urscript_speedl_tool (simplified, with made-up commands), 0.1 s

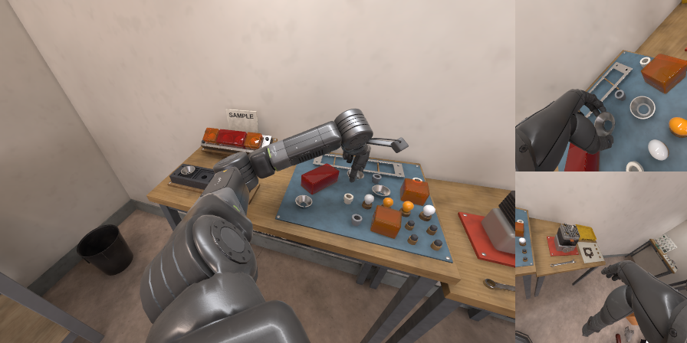R 394 148 2, 0 100 0, 93 0 36, 96, tips 15 -12 123, 21 106 124, 4 106 125, -13 107 122, -28 104 102. L 279 430 527, 0 100 0, -59 0 -81, 45, tips 15 -15 125, 24 -75 126, 6 -75 125, -10 -40 62, -21 -40 56. Base. Head 69 36. Camera 485, -5 61 79, 100 8 0

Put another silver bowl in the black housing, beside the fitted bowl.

right: speedl(in_tool([0.000, 0.000, 0.000, 0.00, 0.00, 0.00]), a=5)
right: rq_move(0)
right: set_thumb([0.000, 0.000, 0.000])
right: set_index([0.000, 0.000, 0.000])
right: set_middle([0.000, 0.000, 0.000])
right: set_ring([0.000, 0.000, 0.000])
right: set_little([0.000, 0.000, 0.000])
left: speedl(in_tool([-0.177, 0.098, -0.099, 0.00, 0.00, 0.00]), a=5)
left: rq_move(176)
left: set_thumb([0.000, 0.000, 0.000])
left: set_index([0.000, 0.000, 0.000])
left: set_middle([0.000, 0.000, 0.000])
left: set_ring([0.000, 0.000, 0.000])
left: set_little([0.000, 0.000, 0.000])
set_base([0.000, 0.000, 0.00])
set_head([0.00, 0.00])
